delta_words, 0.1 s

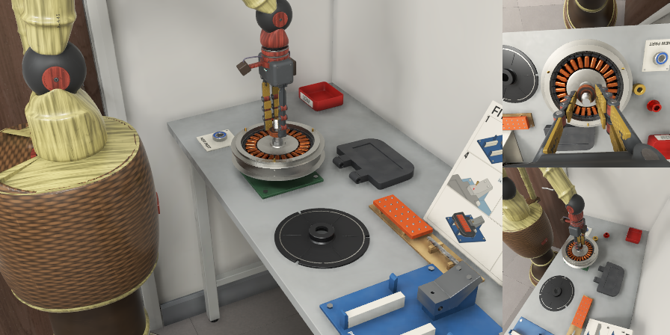R 27 730 1367, 0 100 -1, -40 1 92, 40. Base. Camera 874, -3 53 85, 100 5 0

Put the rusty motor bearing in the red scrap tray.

R left 1 up 36 away 1 tipaway 0 close 39 B500500500
